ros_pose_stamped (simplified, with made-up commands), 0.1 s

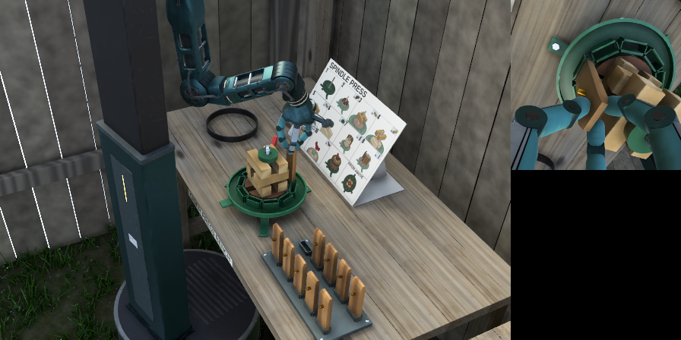R 247 -245 193, -16 4 -99, -95 26 17, 16, tips 0 -15 153, 14 8 153, -14 8 153. Base. Camera -806 -1302 1302, 51 59 -63, 76 -65 1
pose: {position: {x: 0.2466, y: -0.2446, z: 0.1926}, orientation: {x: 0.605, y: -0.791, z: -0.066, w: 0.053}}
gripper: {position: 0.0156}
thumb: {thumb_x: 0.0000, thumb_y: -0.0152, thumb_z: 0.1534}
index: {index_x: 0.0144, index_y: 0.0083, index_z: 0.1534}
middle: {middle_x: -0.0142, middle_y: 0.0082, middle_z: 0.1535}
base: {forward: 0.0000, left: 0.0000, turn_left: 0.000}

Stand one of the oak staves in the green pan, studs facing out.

pose: {position: {x: 0.2461, y: -0.2442, z: 0.1813}, orientation: {x: 0.605, y: -0.791, z: -0.066, w: 0.053}}
gripper: {position: 0.0009}
thumb: {thumb_x: 0.0000, thumb_y: -0.0007, thumb_z: 0.1459}
index: {index_x: 0.0067, index_y: 0.0035, index_z: 0.1496}
middle: {middle_x: -0.0066, middle_y: 0.0034, middle_z: 0.1497}
base: {forward: 0.0001, left: 0.0000, turn_left: 0.000}
